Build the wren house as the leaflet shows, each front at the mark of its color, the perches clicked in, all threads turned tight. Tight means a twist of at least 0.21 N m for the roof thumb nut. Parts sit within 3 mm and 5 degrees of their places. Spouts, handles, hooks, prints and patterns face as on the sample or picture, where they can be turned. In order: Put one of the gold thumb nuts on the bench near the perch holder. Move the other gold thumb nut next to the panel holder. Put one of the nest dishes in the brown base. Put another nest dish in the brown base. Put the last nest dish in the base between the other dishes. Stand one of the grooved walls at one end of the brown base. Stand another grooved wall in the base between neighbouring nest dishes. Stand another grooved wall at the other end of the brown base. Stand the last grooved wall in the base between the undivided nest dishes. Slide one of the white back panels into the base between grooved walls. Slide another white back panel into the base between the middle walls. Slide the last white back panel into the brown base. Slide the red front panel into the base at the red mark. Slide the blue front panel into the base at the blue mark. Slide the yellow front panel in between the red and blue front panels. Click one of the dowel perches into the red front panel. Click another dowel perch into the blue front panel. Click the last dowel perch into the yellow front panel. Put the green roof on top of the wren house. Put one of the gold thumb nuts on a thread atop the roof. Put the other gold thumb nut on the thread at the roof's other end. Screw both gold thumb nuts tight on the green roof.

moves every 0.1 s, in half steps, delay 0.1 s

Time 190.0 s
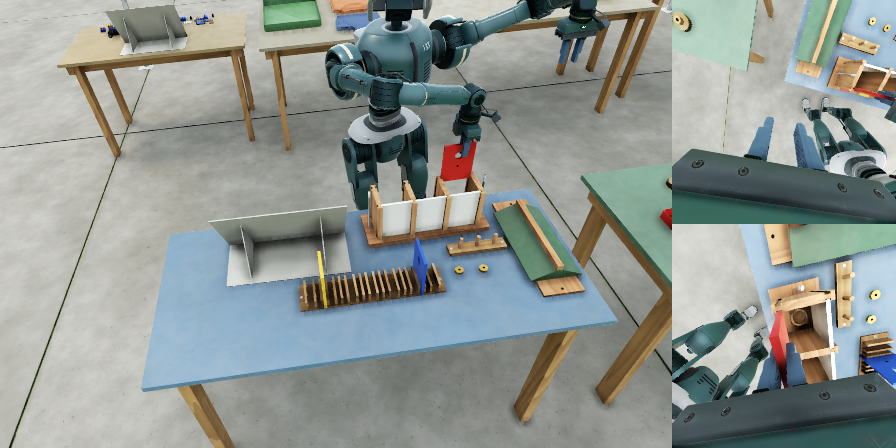C544 R595735569501600500513500401009e527662546 L673671597500600499401500485029e669651664

R500516500
R500536500
R500560500
R500576500
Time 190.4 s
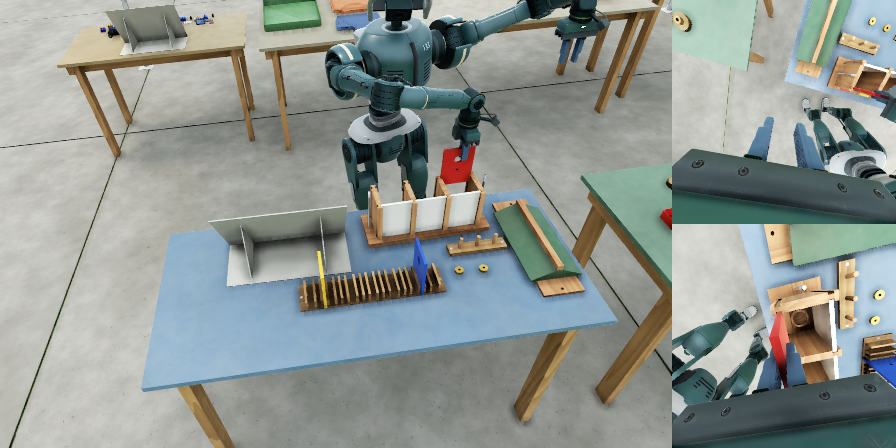C544 R596743569501600500513500401009e528666545 L673671597500600499401500485029e669651664

R500584500
R500582500e516538503
R500578500
R500568500
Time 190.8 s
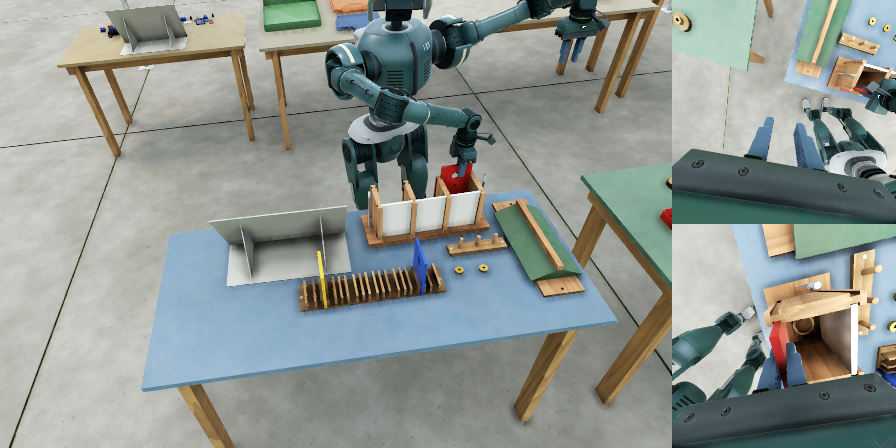C544 R596761569500600500513500401009e531676546 L673671597500600499401500485029e669651664

R500550500
R500532500
R500516500
R500506500
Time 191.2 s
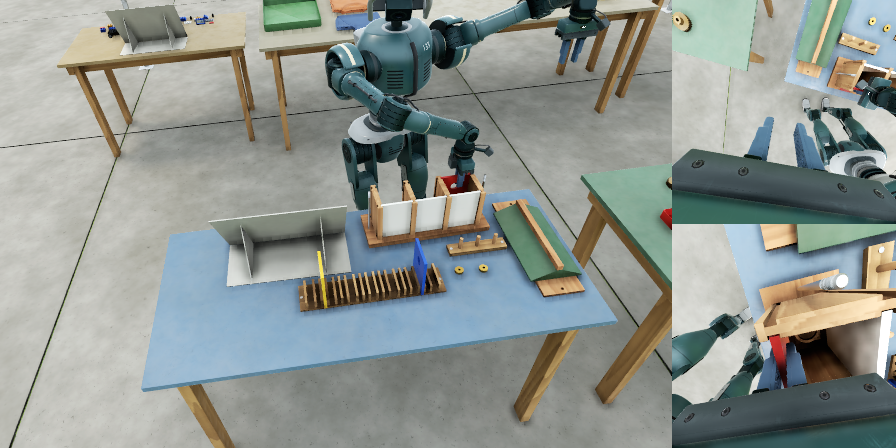C544 R596769569501600500513500401009e533681546 L673671597500600499401500485029e669651664

hold
hold
R500502500500500500513
hold
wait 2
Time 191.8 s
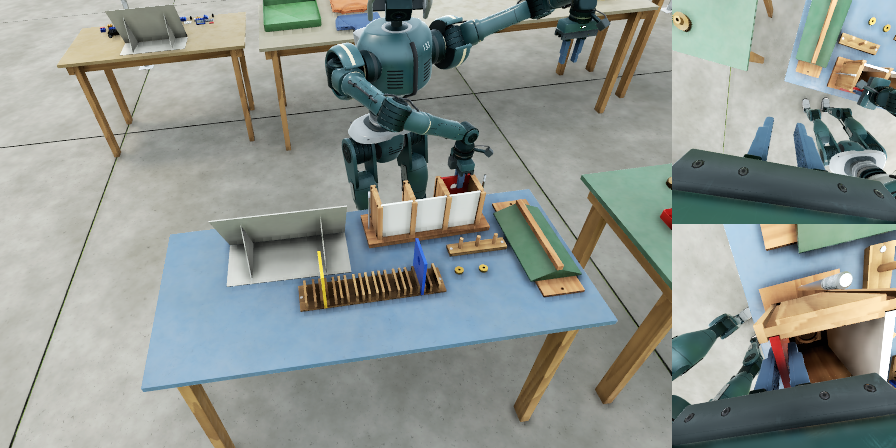C544 R596770569501600500513500401021e533681546 L673671597500600499401500485029e669651664

R500488500
R500468500
R498440496
R495414493
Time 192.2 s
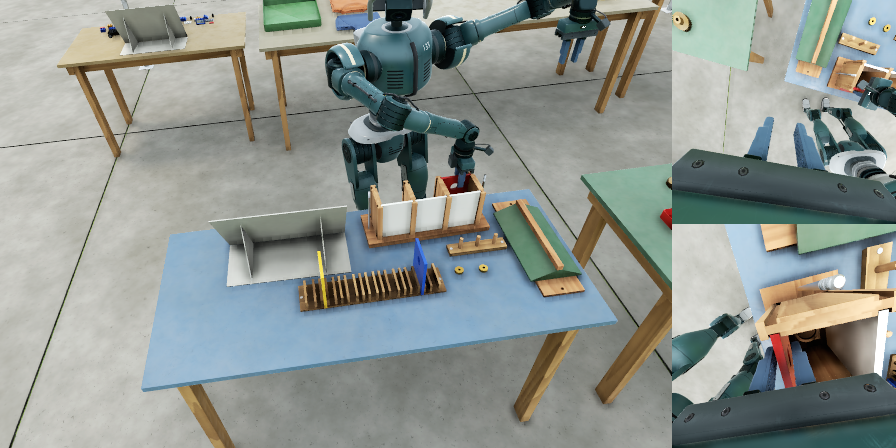C544 R595765569501600500513500401022e531677546 L673671597500600499401500485029e669651664

R486416474500488500504
R468444445500468500500
R455474423500454500500
R447492408500448500500
